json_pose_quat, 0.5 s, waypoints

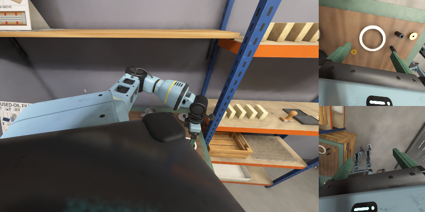R 431 -259 483, 0 -1 -100, 0 -100 1, 110. L 398 331 108, -1 0 -100, -57 -82 0, 110. Base. Head 64 38. Camera 85 77 599, 34 71 -62, 90 -44 0
{"right": {"position": [0.431, -0.259, 0.483], "rotation": [0.003, 1.000, 0.001, 0.002], "gripper": 0.110}, "left": {"position": [0.398, 0.331, 0.108], "rotation": [0.001, 0.955, -0.298, -0.003], "gripper": 0.110}, "base": [0.000, 0.000, 0.000], "head": [1.118, 0.664]}

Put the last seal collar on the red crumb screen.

{"left": {"position": [0.399, 0.328, 0.024], "rotation": [0.005, 0.955, -0.297, 0.001]}, "head": [1.116, 0.664]}
